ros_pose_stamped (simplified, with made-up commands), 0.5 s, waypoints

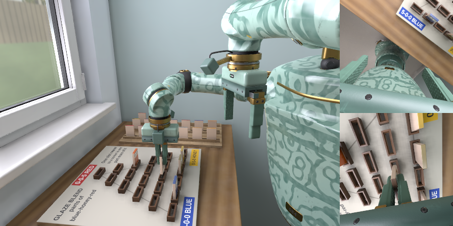R 459 -251 83, 0 0 -100, -91 42 0, 7. L 328 -14 275, 0 0 -100, -7 -100 0, 110. Base. Camera 611 428 466, -25 -92 -31, -96 28 -4
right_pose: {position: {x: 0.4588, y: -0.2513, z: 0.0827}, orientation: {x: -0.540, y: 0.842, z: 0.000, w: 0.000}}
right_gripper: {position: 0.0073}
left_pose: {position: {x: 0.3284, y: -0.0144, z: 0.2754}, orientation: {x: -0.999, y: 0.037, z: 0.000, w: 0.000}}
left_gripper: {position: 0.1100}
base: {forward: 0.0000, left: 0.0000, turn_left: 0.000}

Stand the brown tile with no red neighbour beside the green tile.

right_pose: {position: {x: 0.4598, y: -0.2514, z: 0.0760}, orientation: {x: -0.539, y: 0.843, z: 0.000, w: -0.003}}
right_gripper: {position: 0.0004}
left_pose: {position: {x: 0.3283, y: -0.0144, z: 0.2753}, orientation: {x: -0.999, y: 0.037, z: 0.000, w: 0.000}}
base: {forward: 0.0000, left: 0.0001, turn_left: 0.000}
